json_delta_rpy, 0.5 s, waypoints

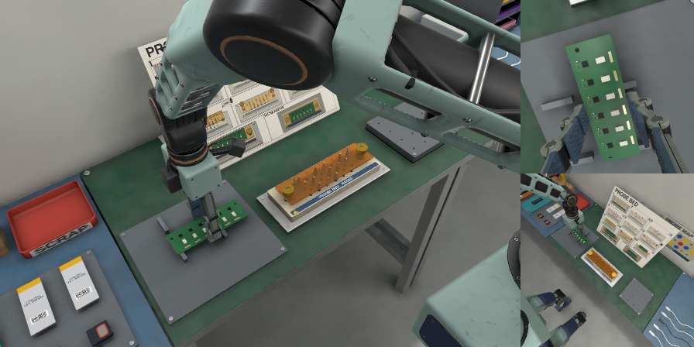R 491 274 37, 0 0 -100, -100 -6 0, 51. Base. Camera -8 411 690, 61 -32 -72, -51 -86 -5

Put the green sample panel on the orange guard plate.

{"arm": {"position": {"x": -1.3, "y": -3.4, "z": 28.8}, "grip": 0.30}, "base": {"forward": -0.1, "left": 0.0, "turn_left": 0.0}}
